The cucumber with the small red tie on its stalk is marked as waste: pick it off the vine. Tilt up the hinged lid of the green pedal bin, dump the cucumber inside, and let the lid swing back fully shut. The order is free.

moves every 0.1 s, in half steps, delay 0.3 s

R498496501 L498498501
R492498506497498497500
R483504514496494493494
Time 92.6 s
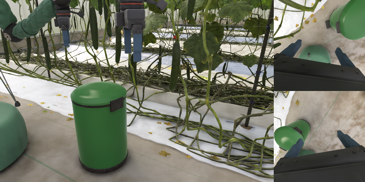C522 R494532400500600500525500403110e397462321 L411539509500600500524500403110e311529571

R469512525494488487500
R455518537490484482489
R443524547488480476500
R439526552486478473495
R435528553486478473500
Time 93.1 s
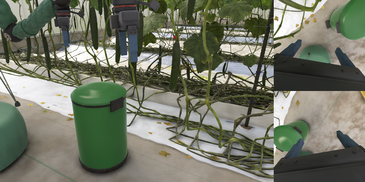C522 R489535404508600496531494405099e395463319 L411539509500600500524500403110e311529571

R436526555486478473494
R436526555487476472500
R435528556487476472495
R433526557486476473500
R435524556486478473495e494534521
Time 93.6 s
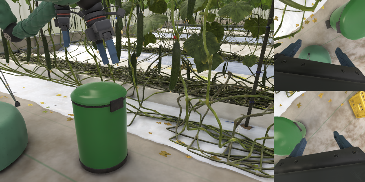C522 R473542418534593488545473415088e390468319 L411539509500600500524500403110e311529571

R433526557484476471500
R435526556486476470495
R435526559487476472500
R436524558486478473495
R435524559486478473500
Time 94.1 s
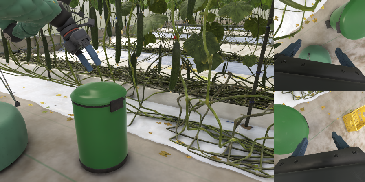C522 R456550433558580487552450431073e387477323 L411539509500600500524500403110e311529571

R435524559486476470495e491544536
R432526559486476470500e490542539
R436522558486478473495e490544542
R433524560486476473500e489546543
R433524560486476473495e489544543
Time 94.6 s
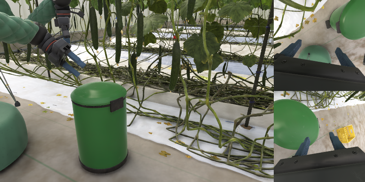C522 R440556448579561492550430449063e383489332 L411539509500600500524500403110e311529571

R433526560486476470500e488542546
R439526558486476470496e491540546
R445528553486476473500e494534543
R451532551486476473500e496532545
R460536546486478473500e497528544
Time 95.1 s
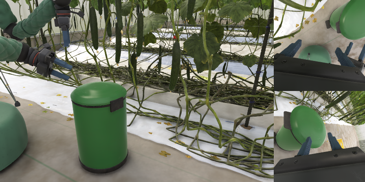C522 R423563463592539503538413469049e380500343 L411539509500600500524500403110e311529571

R467542545486476473496e500526544
R476544540486476473500e504522543
R484548534487476472500e506518542
R493550529487478472500e509516542
R502552524487478475500
